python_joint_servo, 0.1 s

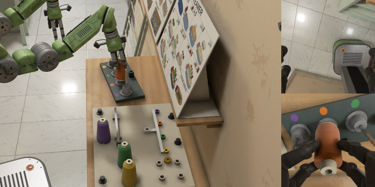R joints -13 15 57 45 40 -130 -17, 634 -98 138, 24 -5 -97, 27 96 1, 26, tips 19 -20 146, 18 22 146, -18 20 145, -18 -20 145. L joints 18 -33 95 55 70 -159 142, 427 309 127, 0 0 -100, 0 -100 0, 126, tips 18 74 147, 18 -74 147, -18 -74 147, -18 74 147. Torso joints 737. Base. Camera 123 -1537 1144, 31 73 -61, 92 -38 1
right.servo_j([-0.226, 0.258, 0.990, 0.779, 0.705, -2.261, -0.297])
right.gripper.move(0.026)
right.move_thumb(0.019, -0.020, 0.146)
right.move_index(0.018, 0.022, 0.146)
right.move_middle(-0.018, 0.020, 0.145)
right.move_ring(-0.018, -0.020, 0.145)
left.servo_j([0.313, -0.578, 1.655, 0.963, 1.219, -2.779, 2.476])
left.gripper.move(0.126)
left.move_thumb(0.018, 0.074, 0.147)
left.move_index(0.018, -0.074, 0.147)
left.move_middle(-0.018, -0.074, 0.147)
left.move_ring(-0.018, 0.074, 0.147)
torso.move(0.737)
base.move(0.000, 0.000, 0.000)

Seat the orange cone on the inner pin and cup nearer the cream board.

right.servo_j([-0.225, 0.235, 0.951, 0.806, 0.664, -2.194, -0.336])
right.gripper.move(0.011)
right.move_thumb(0.018, -0.004, 0.139)
right.move_index(0.019, -0.004, 0.135)
right.move_middle(-0.017, -0.002, 0.136)
right.move_ring(-0.017, 0.002, 0.136)
left.servo_j([0.313, -0.579, 1.655, 0.964, 1.219, -2.779, 2.476])
